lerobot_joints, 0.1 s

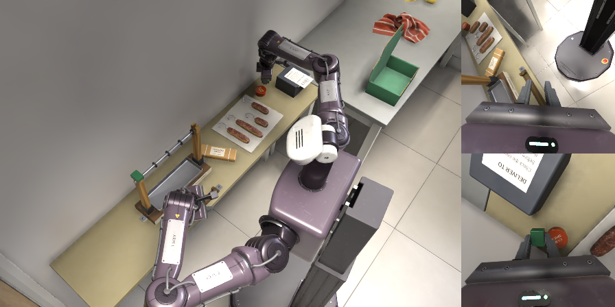R joints 104 67 -120 57 -71 2 54, 500 -641 862, 9 -22 -97, -45 86 -24, 28. L joints 122 61 -121 131 -46 26 -156, 353 83 954, -11 -56 -82, -62 68 -38, 26. Torso joints 666. Base. Camera -26 623 2230, 27 -49 -83, -86 -51 2
{"right_j1.pos": 104.1, "right_j2.pos": 66.8, "right_j3.pos": -120.3, "right_j4.pos": 57.1, "right_j5.pos": -71.1, "right_j6.pos": 2.0, "right_j7.pos": 53.8, "right_grip.pos": 25, "left_j1.pos": 122.1, "left_j2.pos": 61.0, "left_j3.pos": -121.1, "left_j4.pos": 131.4, "left_j5.pos": -46.4, "left_j6.pos": 26.4, "left_j7.pos": -155.8, "left_grip.pos": 24, "t1.pos": 666.4, "forward.pos": 0.0, "left.pos": 0.0, "turn_left.pos": 0.0}

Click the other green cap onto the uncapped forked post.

{"right_j1.pos": 107.3, "right_j2.pos": 67.3, "right_j3.pos": -119.4, "right_j4.pos": 63.2, "right_j5.pos": -74.5, "right_j6.pos": 0.2, "right_j7.pos": 49.5, "right_grip.pos": 0, "left_j1.pos": 122.0, "left_j2.pos": 60.9, "left_j3.pos": -121.1, "left_j4.pos": 131.3, "left_j5.pos": -46.3, "left_j6.pos": 26.3, "left_j7.pos": -155.8, "left_grip.pos": 24, "t1.pos": 666.4, "forward.pos": -0.1, "left.pos": -0.1, "turn_left.pos": 0.0}
